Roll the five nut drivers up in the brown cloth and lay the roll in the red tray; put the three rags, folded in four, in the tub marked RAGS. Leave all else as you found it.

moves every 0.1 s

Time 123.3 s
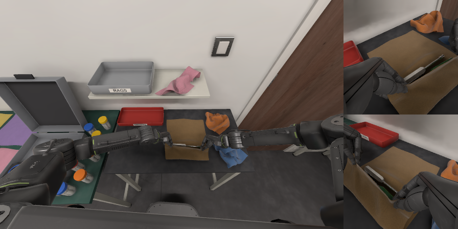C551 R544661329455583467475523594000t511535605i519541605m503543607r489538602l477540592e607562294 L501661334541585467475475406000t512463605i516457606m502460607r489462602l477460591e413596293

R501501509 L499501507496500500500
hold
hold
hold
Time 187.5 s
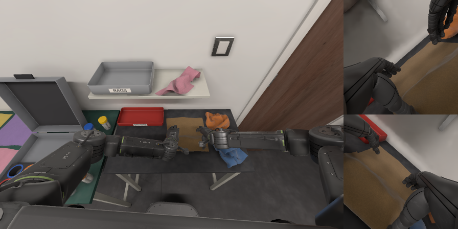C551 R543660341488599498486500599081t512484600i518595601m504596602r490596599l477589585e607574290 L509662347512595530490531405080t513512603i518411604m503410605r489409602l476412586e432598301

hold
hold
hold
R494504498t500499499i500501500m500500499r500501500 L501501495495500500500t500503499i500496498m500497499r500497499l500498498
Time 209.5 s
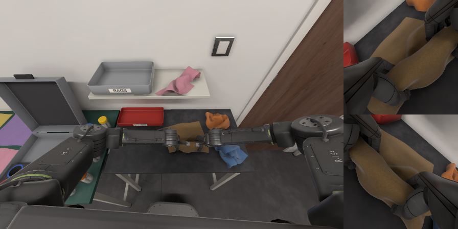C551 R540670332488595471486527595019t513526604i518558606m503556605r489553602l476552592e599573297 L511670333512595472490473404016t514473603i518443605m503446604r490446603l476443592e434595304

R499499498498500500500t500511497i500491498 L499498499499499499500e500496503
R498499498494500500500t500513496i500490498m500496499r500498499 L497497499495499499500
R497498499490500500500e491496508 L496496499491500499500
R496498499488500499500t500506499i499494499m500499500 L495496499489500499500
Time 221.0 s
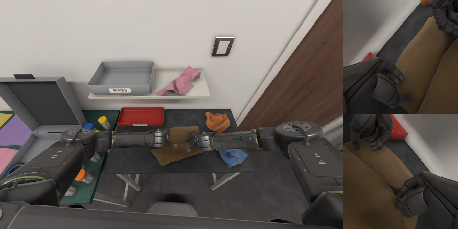C551 R531671341500600497473503596000t514537601i518549603m503551604r490549602l477551592e593581297 L495672348500600500481500402029t512482605i517440605m503440605r490439603l477437592e426595301

R501499497t500505498i499494499r500498500l500498500 Lt500501499
Rt500506498m500497500r500498500l500498500
Ri500493498r500498500l500498500
Rt501507498i500493498r500498500l500498500 Lt501501500
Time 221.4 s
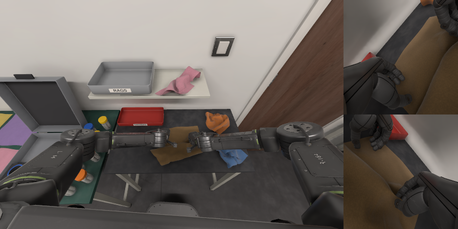C551 R532671341500600497473503596000t513538601i517549604m503548604r490547602l477548592e594581297 L495672348500600500481500402029t512482604i517440605m503440605r490439603l477437592e426595301

Rt501508497i500492497m500498499r500498500l500498500
Rm500497499 Lt500500501
Ri500491497r500498500
Rl500499500 Li501499500
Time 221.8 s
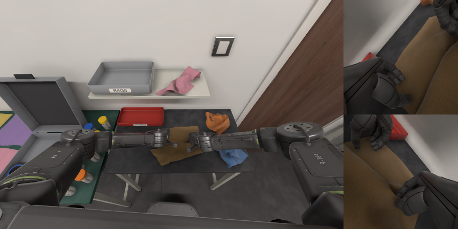C551 R532671341500600497473503596000t514538601i518548605m503547604r490545602l477547592e594581297 L495672348500600500481500402029t513482605i517440605m503440605r490439603l477437592e426595301

hold
Rt501509496i499491497l500499500
hold
Lt500500499i499501500
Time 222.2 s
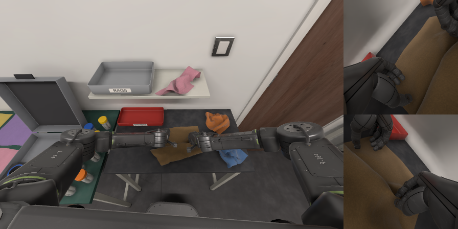C551 R532671341500600497473503596000t514538602i518548605m503546604r490544602l477546592e594581297 L495672348500600500481500402030t513482605i518439605m503440605r490439603l477437592e426595301

Rm501498500r500499500
hold
Ri499491497l500499500
Rm500498499
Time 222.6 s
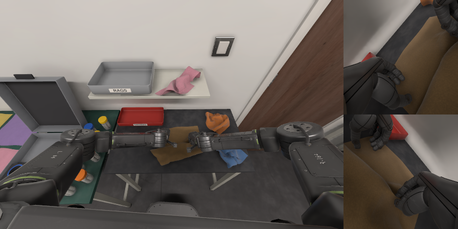C551 R532671341500600497473503596000t514538602i518548605m504546604r490543602l477545592e594581297 L495672348500600500481500402029t513482604i517440605m503440605r490439603l477437592e426595301

hold
Rt501510496i499490497
Li501499500
Rm500498499r500499500
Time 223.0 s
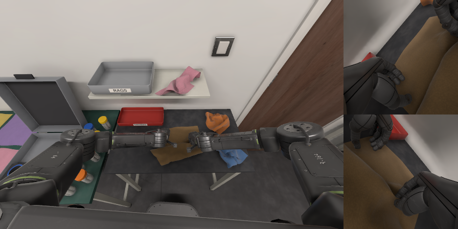C551 R532671341500600497473503596000t514537602i517547605m504546604r490543602l477544592e594581297 L495672348500600500481500402029t513482604i517440605m503440605r490439603l477437592e426595301

Rt501511495i500490496m500497499l500499500 Lt500500501
Rt501512495 Li500500501m500499501
hold
hold
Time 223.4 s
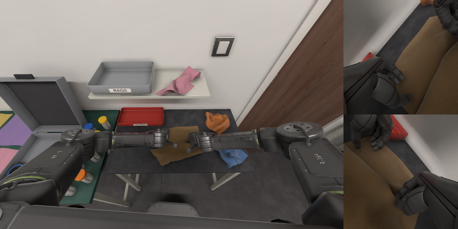C551 R532671341500600497473503596000t514537602i518547605m503545604r490542602l476544592e594581297 L495672348500600500481500402029t513482605i518439606m503439605r490439603l477437592e426595301

hold
R501499500
R503497500 Li500500499m500500499
R505497500
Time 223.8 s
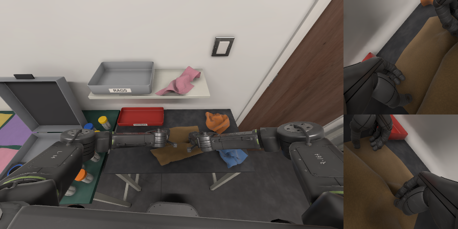C551 R532671341500600497473503596000t514537602i518547605m503545604r490542602l476544592e594580297 L495672348500600500481500402029t513482605i518440606m503440606r490439603l477437592e426595301

R506497500 Lt500500499i499500499
R507498500
R508498500500502500500e503496500 Lt500501499
R508499500
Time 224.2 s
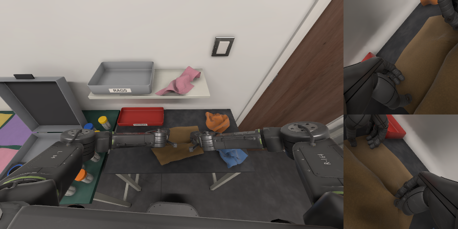C551 R534670341500600497474503596000t514537602i518547605m503545604r490542602l476544592e596579296 L495672348500600500481500402029t513482604i517440605m503440605r490439603l477437592e426595301

R508499500500503500500 Li501499500r500502500l500502500
R509499500501503500500 Lt500495500i500502500m500501500r500505500l500505500
R509499500501503500500 Lt501489499i500505500m500502500
R510499500500503500500 Lt501484497i500508499m500504500
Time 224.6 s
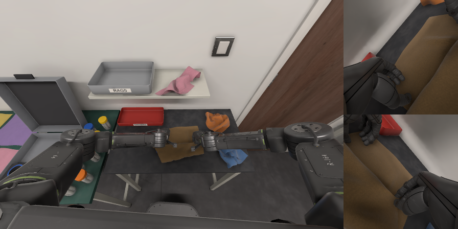C551 R538670341500600498477502597000t514537602i518547605m503545604r490542602l476544592e597579295 L495672348500600500481500402025t513478604i517441605m503440605r490443603l477441592e426595301

R510500499500503500500 Lt501488497i500506499r500503500l500502500
R511499499500503500500 Lt500496499m500503499r500504500l500504500
R511499499500503500500 Lt499513503i500493501m500496501r500495500l500495500
R512499500
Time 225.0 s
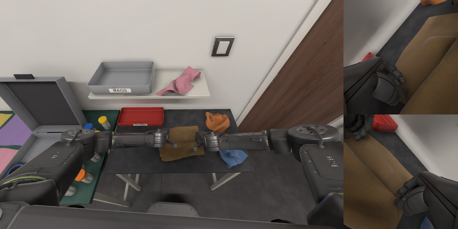C551 R541670341500600498481502598000t514537602i518547605m503545604r490542602l476544592e600579294 L495672348500600500481500402013t513470602i517446604m503443604r490445603l477444592e426595301

R512500500500503500500 Lm500496501
R513500500 Lt500506501
R513500499500503499500 Lt500504500m500498500
R509499499 Lt500504500
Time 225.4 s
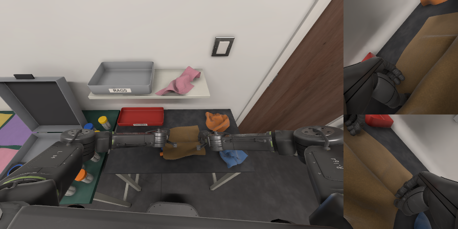C551 R546670342500600497484503599000t514537602i518547605m503545604r490542602l476544592e602578292 L495672348500600500481500402028t513480604i517440605m503440605r490439603l477438592e426595301

R504499499
Lt500503500
hold
hold
hold
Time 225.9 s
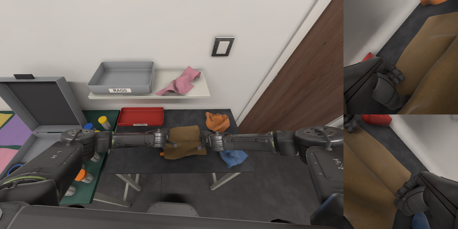C551 R547670342501600497485503599000t514537602i518547605m503545604r490542602l476544592e603578292 L495672348500600500481500402031t513483604i517440605m503439605r490439603l477438592e426595301

L499492501500502500500e498493504
L498483502500504500500t500501501e494488507
Re498498503 L497479502500505500500t500499500m500501500e491485507
L497481500501506499500t500497500i500502500m500503500r500502500l500502500
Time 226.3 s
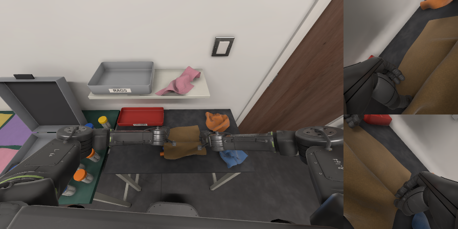C551 R547670342501600497485503599000t514537602i518547605m503545604r490542602l476544592e602578292 L494668348500600500477500403032t513484605i517440605m503439605r490439603l477438592e424592302

L494485499503510498500t500496499i500501500m500501500r500505500l500505500
L491489496505515497500t501491499i500504500m500502500r500505500
L486492493506518496500t500496500m500503500r500502500l500502500
L483493489506519495500t500497500i500502500m500502500r500503500l500503500
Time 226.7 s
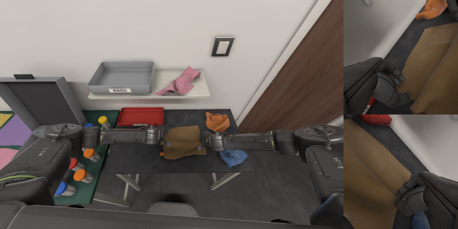C551 R547670342501600497485503599000t514537602i518547605m503545604r490542602l476544592e602577292 L491664348503600505462506408022t513477604i517443605m503442605r490444603l477442592e416589301

L480494486507520495500t499501500i500501500m500502500r500501500l500501500
L479495484507520495500t500499500r500502500l500502500
L478496482507520495500t500493498i500504499m500502499
L479497482507520495500t500497500i500504500m500504500r500503500l500503500
